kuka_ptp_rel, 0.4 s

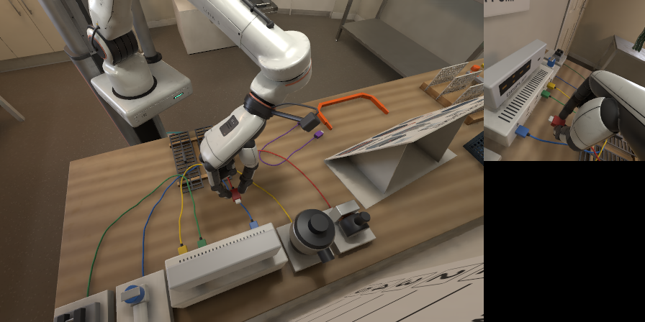R joints -7 34 78 -68 97 108, 701 -79 138, 22 -10 -97, -43 -90 -1, 4, tips 21 49 176, 22 83 178, 10 64 89, -15 61 80, -31 59 72. Torso joints 506. Base. Camera 878 -240 604, -39 41 -82, 72 69 0

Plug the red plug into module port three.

PTP_REL {A1 4.84, A2 0.95, A3 5.54, A4 1.70, A5 -9.80, A6 5.37}
GRIP(0.0)
